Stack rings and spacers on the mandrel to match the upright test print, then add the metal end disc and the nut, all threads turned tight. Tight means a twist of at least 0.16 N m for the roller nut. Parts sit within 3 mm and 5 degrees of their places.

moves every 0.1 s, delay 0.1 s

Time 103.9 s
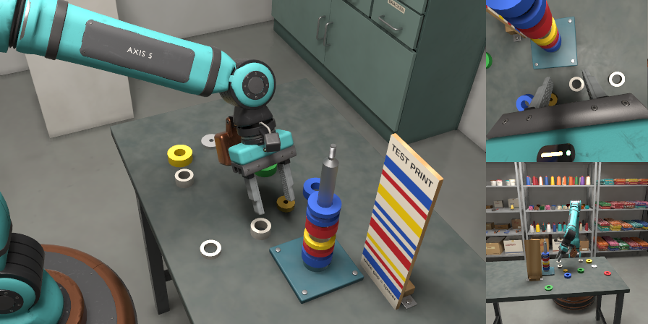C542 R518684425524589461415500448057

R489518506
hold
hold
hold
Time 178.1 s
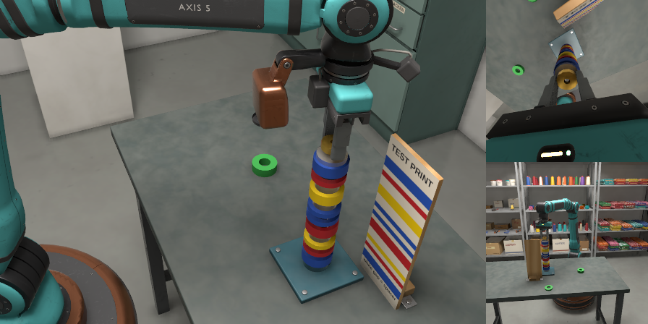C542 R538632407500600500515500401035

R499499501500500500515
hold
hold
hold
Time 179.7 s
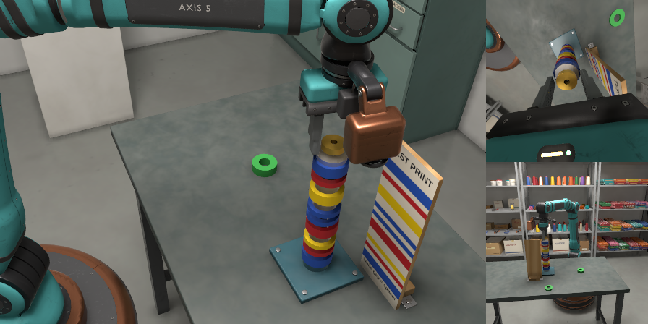C542 R538632408500600500596500529050

R499498500500440500500
R498498500501439500500
R498499500501440500500
R499499501500440500500
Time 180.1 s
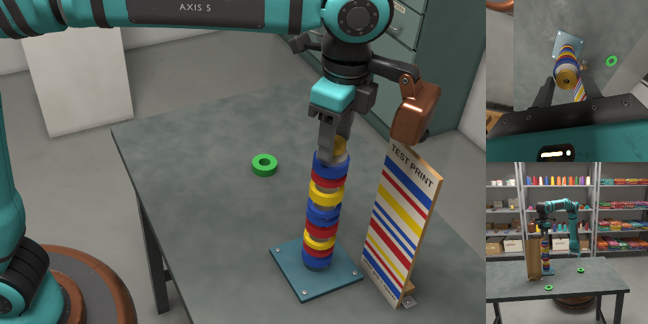C542 R538632407500600500547500588050

R498499501500440499500
R498498501500439500500
R498498500501439500500
R499498500500440500500
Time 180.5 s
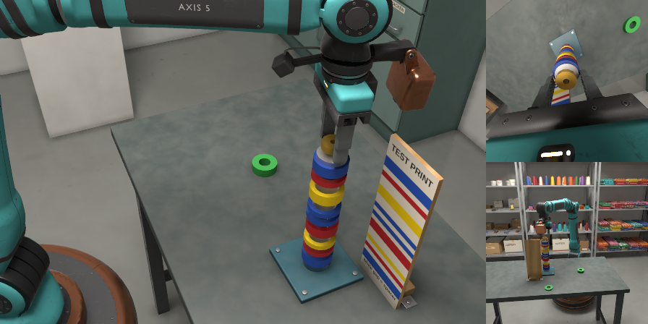C542 R537632408500600500471500596050

R499499500500440500500
R499499500500440500500
R499499500500439500500
R499498500500440500500
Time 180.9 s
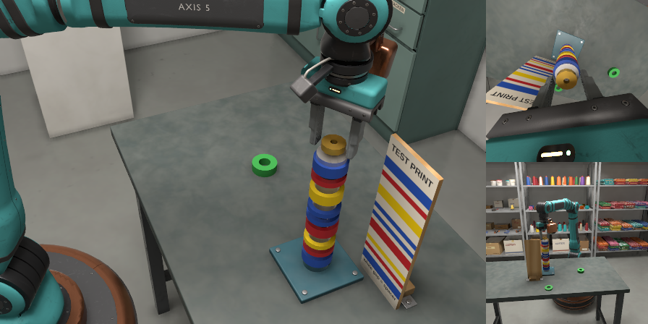C542 R538632408500600500412500548050

R498498500500440500500
R498498500500440501500
R498499500500439501500
R499499501500439500500
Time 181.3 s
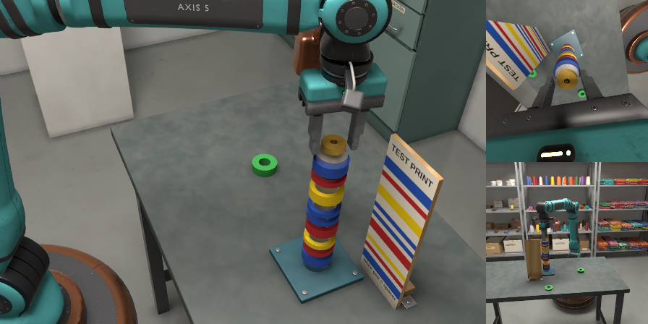C542 R537632407500600500404500472050

R499499501500451500500
R499498501500472500500
hold
hold
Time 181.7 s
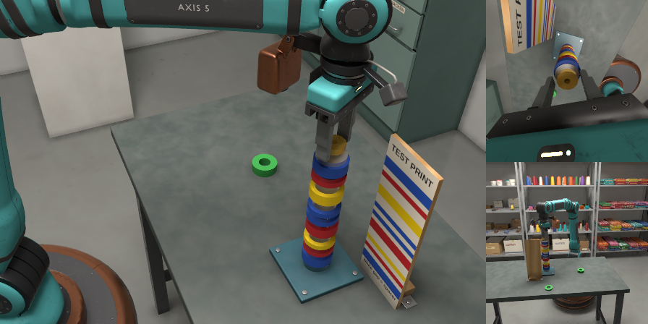C542 R538632408500600500439500421050

R498499500500501500460
R498499500500501500460
R498499500500500500460
R499498501500500500490
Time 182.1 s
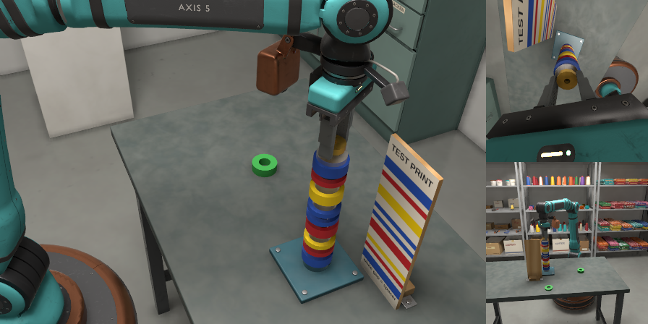C542 R537632407500600500440500420035

R499499501500512500490
R499499501500533500490
R499499501500551500500
R499499501500559500500
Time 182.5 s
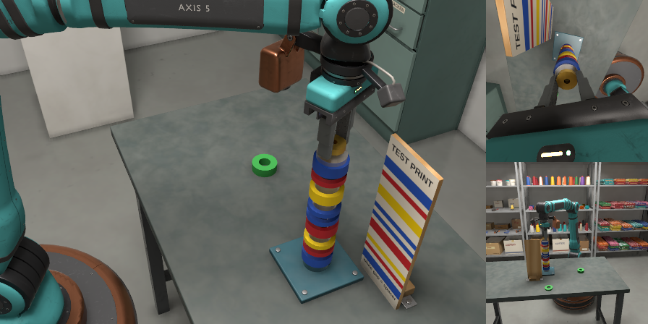C542 R537632407500600500428500431035

R499499501500561500500
R499499501500561500500
R499499501500561500500
R499499501500561500500
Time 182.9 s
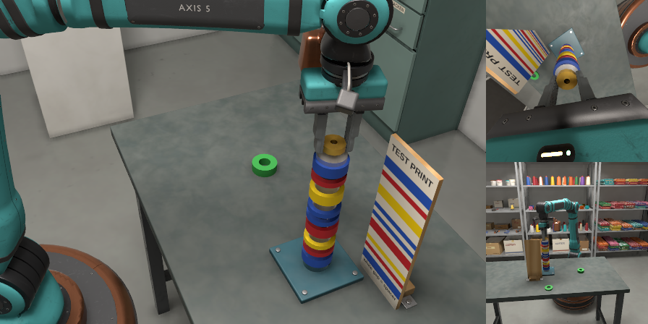C542 R537632407500600500400500500035

R499499501500561500500
R499499501500561500500
R499499501500561500500
R499499501500561500500
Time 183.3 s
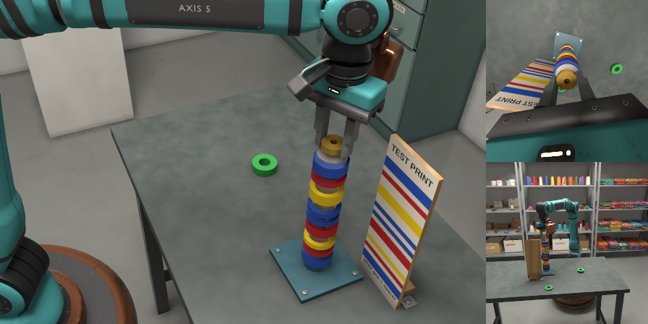C542 R538632407500600500429500570035

R499499501500561500500
R499499501500561500500
R499499501500561500500
R499499501500562500500
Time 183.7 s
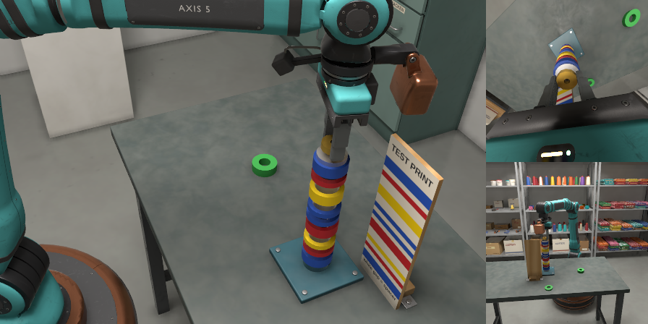C542 R538632407500600500499500600035

R499499501500562500500
R499499501500561500500
R499499501500561500500
R499499501500561500500
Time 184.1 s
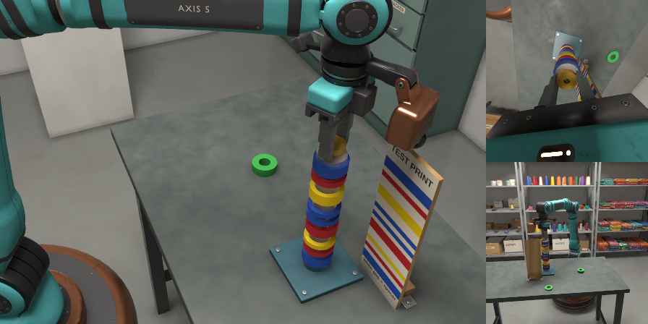C542 R538632407500600500570500571035

R499499501500561500500
R499499501500561500500
R499499501500561500500
R499499501500561500500
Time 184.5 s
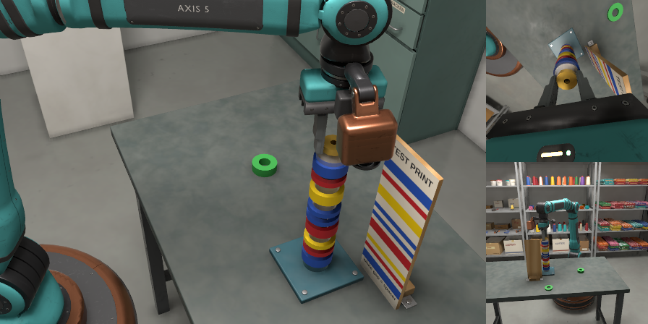C542 R537632407500600500600500501035

R499499501500561500500
R499499501500562500500
R499499501500562500500
R499499501500561500500
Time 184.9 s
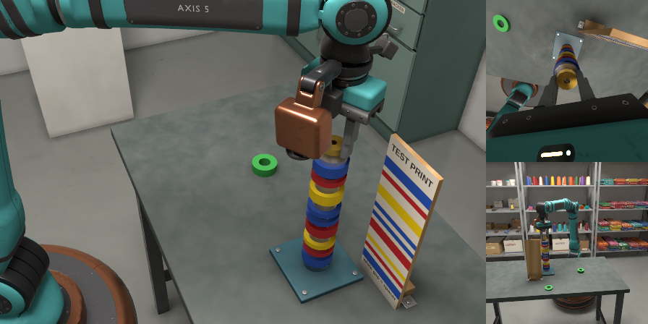C542 R537633407500600500572500430035

R499499501500549500500
R499499501500529500500
hold
hold
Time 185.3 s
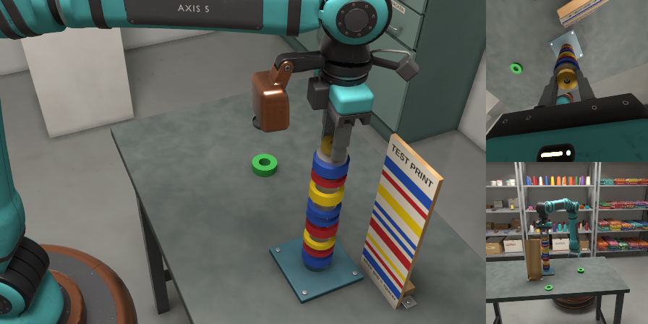C542 R537633407500600500517500402035

hold
R499498501500500500515
hold
hold
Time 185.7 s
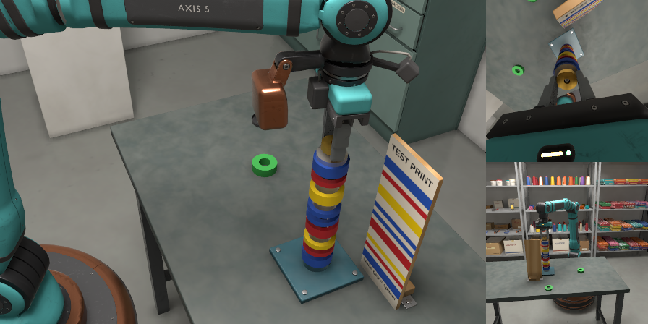C542 R537633407500600500516500401045

hold
R498499500500497500500
R499499500500478500500
R499499500500457500500
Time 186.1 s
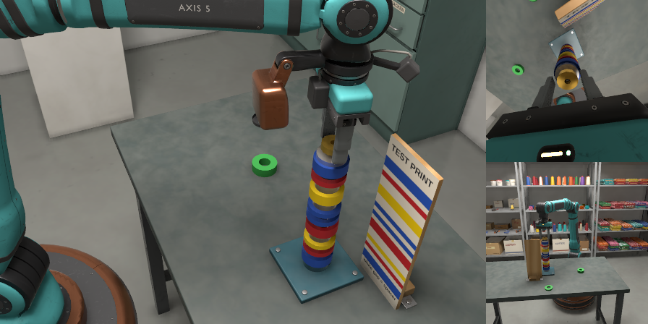C542 R537633408500600500519500402050

R499498500500444500500
R498498500500440500500
R498499501500439500500
R498499501500439500500
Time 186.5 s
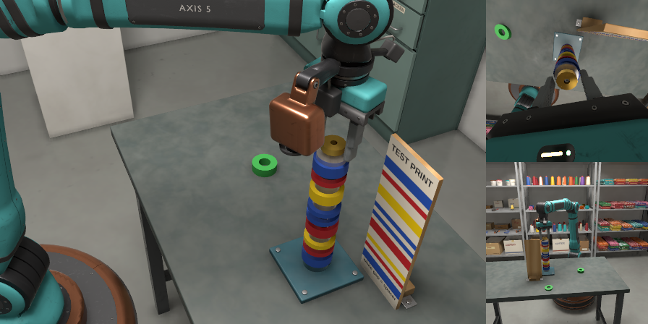C542 R538632407500600500578500437050

R499499501500439500500
R499498500500439499500
R499498500500439499500
R498498500500440500500
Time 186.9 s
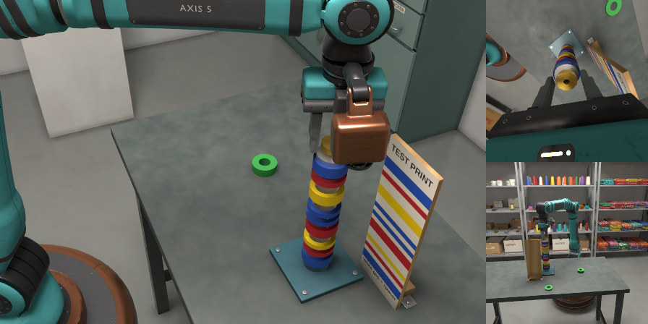C542 R538633407500600500599500511050

R498499500500440500500
R499499501500439500500
R499499501500439500500
R498498501500439500500
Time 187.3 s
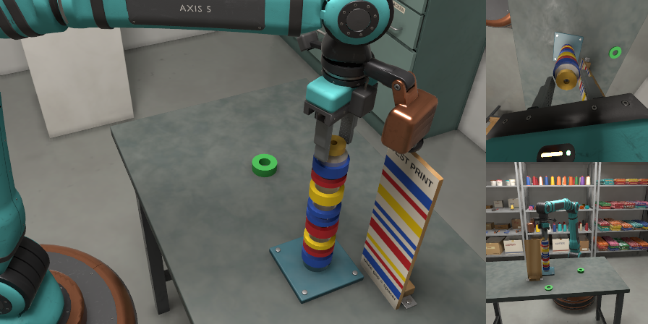C542 R538633408500600500562500578050

R498499500501440500500
R498498500501439500500
R499499500501439500500
R499498500500439499500
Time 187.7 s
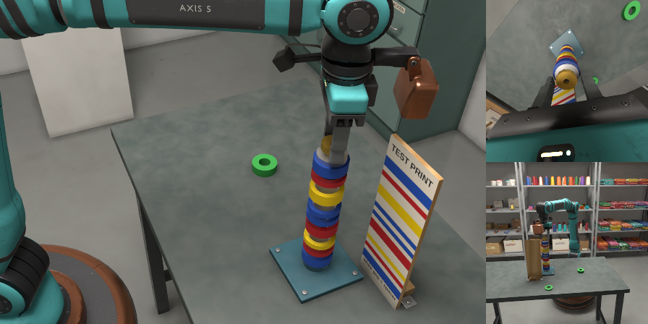C542 R538633408500600500489500599050

R499499500500440499500
R498498500500440500500
R498499500500439500500
R499498500500439500500
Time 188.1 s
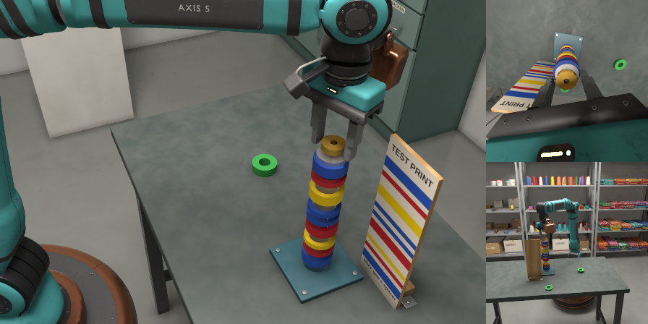C542 R538633408500600500422500562050

R499498500500439500500
R499498501500439501500
R498499501500439501500
R498499500500440500500
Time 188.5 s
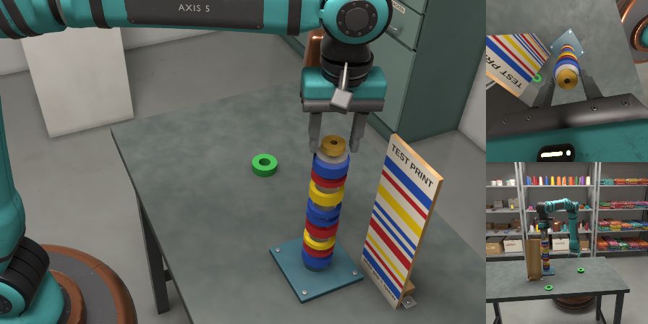C542 R538632408500600500401500488050

R498499500500440500500
R499498500500443500500
R499498501500461500500
R499498500500482500500
